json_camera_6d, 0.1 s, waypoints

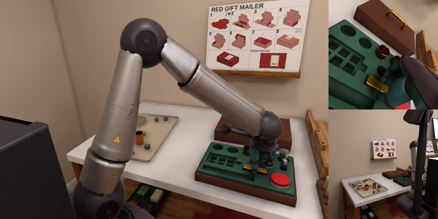R 300 188 705, 6 92 39, 46 -37 80, 12, tips 15 26 124, 16 61 126, 7 45 63, -10 43 56, -22 42 51. Base. Camera 521, -7 -92 -39
{"arm": {"position": [0.300, 0.188, 0.705], "rotation": [-0.884, -0.134, 0.448, 0.464, -0.374, 0.803], "gripper": 0.012, "thumb": [0.015, 0.026, 0.124], "index": [0.016, 0.061, 0.126], "middle": [0.007, 0.045, 0.063], "ring": [-0.010, 0.043, 0.056], "little": [-0.022, 0.042, 0.051]}, "base": [0.000, 0.000, 0.000]}

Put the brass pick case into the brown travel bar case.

{"arm": {"position": [0.300, 0.189, 0.706], "rotation": [-0.884, -0.134, 0.448, 0.464, -0.374, 0.803], "gripper": 0.021, "thumb": [0.015, 0.021, 0.124], "index": [0.015, 0.071, 0.126], "middle": [0.007, 0.043, 0.066], "ring": [-0.010, 0.042, 0.060], "little": [-0.022, 0.041, 0.054]}, "base": [0.000, 0.000, 0.000]}
